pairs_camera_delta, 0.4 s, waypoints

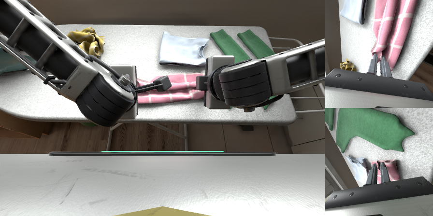R 124 -73 440, 0 -18 98, 0 98 18, 10. L -81 -55 428, 0 -21 98, 0 98 21, 10. Base. Head 0 66. Camera 1275, 0 -41 -91

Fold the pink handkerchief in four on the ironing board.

R: position x=+0 y=-2 z=-4 rotation rx=-1.5 ry=+0.0 rz=+0.0 grip=+20 | L: position x=+0 y=-2 z=-4 rotation rx=-1.8 ry=+0.0 rz=+0.0 grip=+16 | base forward=+0 left=+0 turn_left=+0.0 | head pan=+0.0 tilt=-0.7
